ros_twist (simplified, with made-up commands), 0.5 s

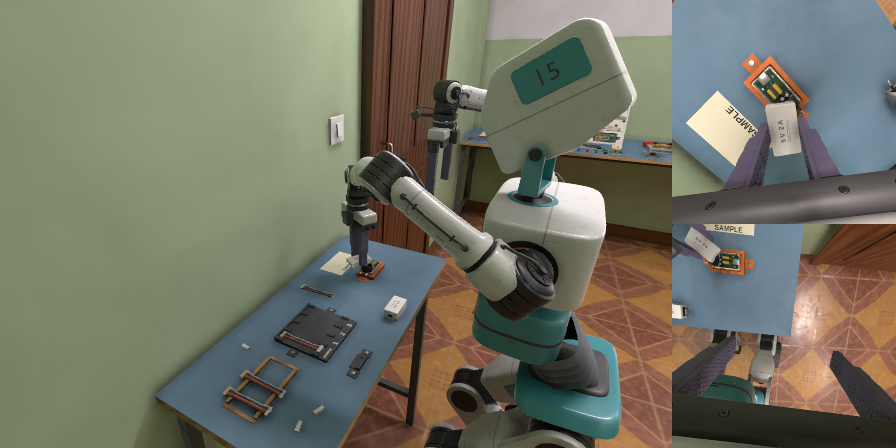R 340 -197 270, 0 0 -100, 0 -100 0, 128. L 493 14 65, -2 -2 -100, -85 53 1, 37. Base. Camera 27 874 635, 49 -76 -42, -85 -53 -1

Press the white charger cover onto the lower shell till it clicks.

right_twist: {linear: {x: 0.000, y: 0.000, z: 0.000}, angular: {x: 0.00, y: 0.00, z: 0.00}}
right_gripper: {position: 0.128}
left_twist: {linear: {x: -0.036, y: -0.070, z: -0.012}, angular: {x: 0.02, y: 0.05, z: 1.02}}
left_gripper: {position: 0.028}
cmd_vel: {linear: {x: 0.000, y: 0.000}, angular: {z: 0.000}}
